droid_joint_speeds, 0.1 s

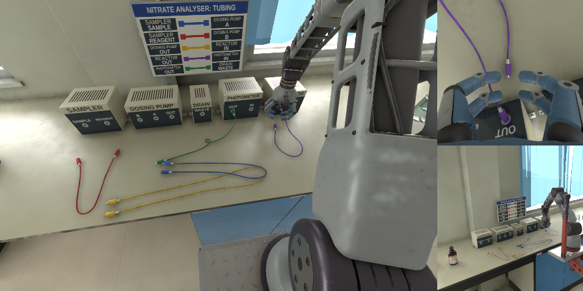R joints 18 41 94 0 49 -88, 854 -175 55, -6 2 -100, 35 94 0, 26, tips 19 -21 130, 18 21 130, -18 21 130, -18 -21 130. Torso joints 370. Base. Head -9 49. Camera 304 178 538, 65 -10 -75, -15 -99 0

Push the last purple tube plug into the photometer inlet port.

[0.05, -0.02, 0.23, 0.11, -0.19, -0.13, 0.81, 0.000, 0.033, -0.002, 0.000, -0.013, -0.001, 0.000, -0.010, -0.001, 0.000, 0.015, -0.001, 0.000, 0.000, 0.000, 0.00, 0.00, 0.00]
